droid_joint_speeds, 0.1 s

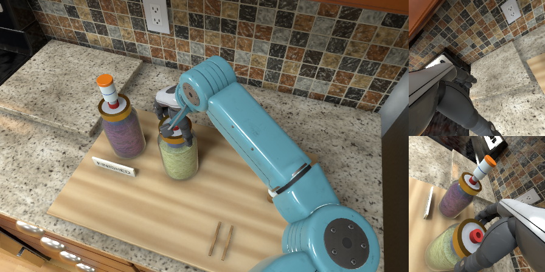R joints 90 64 -69 100 88 -70 4, 529 -298 187, -1 -1 -100, 85 53 -1, 86, tips 15 -3 124, 24 97 125, 6 97 125. L joints 124 26 -89 89 82 -87 62, 549 101 325, 0 0 -100, -100 0 0, 96, tips 15 12 123, 21 -106 124, 4 -106 125. Torso joints 326. Camera 111 -337 702, 60 -4 -80, -8 -100 -1

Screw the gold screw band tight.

[-0.06, -0.48, 0.24, -1.09, 1.01, -0.81, -2.55, 0.10, 0.000, 0.000, 0.000, 0.000, 0.000, 0.000, 0.000, 0.000, 0.000, 0.00, 0.00, 0.00, 0.01, 0.00, 0.00, 0.00, 0.00, 0.000, 0.000, 0.000, 0.000, 0.000, 0.000, 0.000, 0.000, 0.000, 0.000]
